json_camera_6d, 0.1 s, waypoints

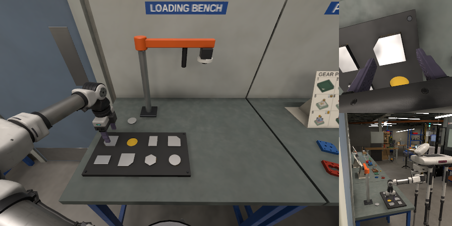R -277 96 646, 0 79 61, 1 -61 79, 73. Base. Head 0 39. Camera 1401, 0 -78 -63
{"arm": {"position": [-0.277, 0.096, 0.646], "rotation": [-1.000, -0.003, 0.004, 0.005, -0.610, 0.792], "gripper": 0.073}, "base": [0.000, 0.000, 0.000], "head": [0.001, 0.679]}

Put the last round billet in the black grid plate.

{"arm": {"position": [-0.237, 0.028, 0.716], "rotation": [-1.000, -0.010, 0.000, 0.006, -0.612, 0.791], "gripper": 0.068}, "base": [0.001, 0.000, 0.000], "head": [0.003, 0.677]}
